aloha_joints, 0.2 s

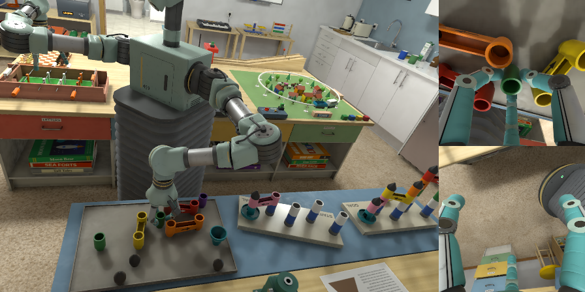R joints 96 25 74 115 36 124 -95, 164 -588 248, 0 0 -100, 0 100 0, 142, tips 0 -82 147, 71 41 147, -71 41 147. L joints 91 59 -112 120 -125 85 45, 401 295 52, 0 0 -100, 99 11 0, 29, tips 0 22 147, 20 -12 147, -19 -11 147. Torso joints 327. Base. Camera 906 669 777, -76 -33 -55, -50 85 17
[1.588, 1.027, -1.957, 2.101, -2.189, 1.484, 0.781, 0.20, 0.000, 0.022, 0.147, 0.020, -0.012, 0.147, -0.019, -0.011, 0.147, 1.677, 0.433, 1.292, 2.015, 0.629, 2.163, -1.660, 1.00, 0.000, -0.082, 0.147, 0.071, 0.041, 0.147, -0.071, 0.041, 0.147, 0.327, 0.000, 0.000, 0.000]

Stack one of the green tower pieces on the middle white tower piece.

[1.580, 1.025, -1.958, 2.099, -2.196, 1.477, 0.787, 0.09, 0.000, 0.014, 0.143, 0.009, -0.005, 0.141, -0.008, -0.004, 0.141, 1.677, 0.433, 1.292, 2.015, 0.629, 2.163, -1.660, 1.00, 0.000, -0.082, 0.147, 0.071, 0.041, 0.147, -0.071, 0.041, 0.147, 0.327, 0.000, 0.000, 0.000]
